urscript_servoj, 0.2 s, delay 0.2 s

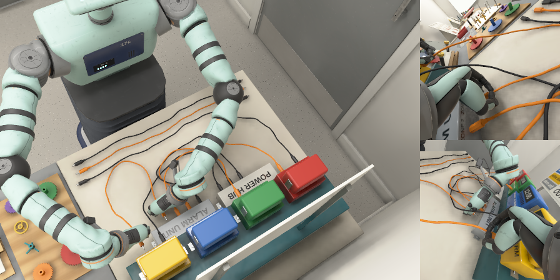R joints 87 53 -68 61 150 -90 -32, 599 -182 117, -9 0 -100, 12 99 -1, 0, tips 14 32 90, 16 44 92, 6 38 53. L joints 83 21 -67 64 116 -69 -11, 535 -85 14, -10 3 -99, -12 99 4, 0, tips 14 -31 90, 16 -43 92, 5 -38 53. Torso joints 218. Base. Camera 857 -212 1290, -32 27 -91, 51 86 8
servoj([1.5248, 0.9208, -1.1894, 1.0677, 2.6167, -1.5676, -0.5635]) # right
rq_move(255) # right
set_thumb([0.014, 0.032, 0.090]) # right
set_index([0.016, 0.044, 0.092]) # right
set_middle([0.006, 0.038, 0.053]) # right
servoj([1.4541, 0.3638, -1.1645, 1.1098, 2.0192, -1.2101, -0.1872]) # left
rq_move(255) # left
set_thumb([0.014, -0.031, 0.090]) # left
set_index([0.016, -0.043, 0.092]) # left
set_middle([0.005, -0.038, 0.053]) # left
set_torso([0.218])
set_base([0.000, 0.000, 0.0000])

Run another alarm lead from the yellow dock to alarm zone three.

servoj([1.5015, 0.8593, -1.1014, 0.9745, 2.5798, -1.6466, -0.5482]) # right
set_thumb([0.018, 0.053, 0.076]) # right
set_index([0.021, 0.023, 0.075]) # right
servoj([1.4608, 0.3350, -1.1490, 1.0316, 2.0426, -1.2316, -0.2349]) # left
set_thumb([0.018, -0.052, 0.076]) # left
set_index([0.021, -0.023, 0.074]) # left
set_middle([0.005, -0.037, 0.054]) # left
set_torso([0.219])
set_base([0.000, 0.000, -0.0002])
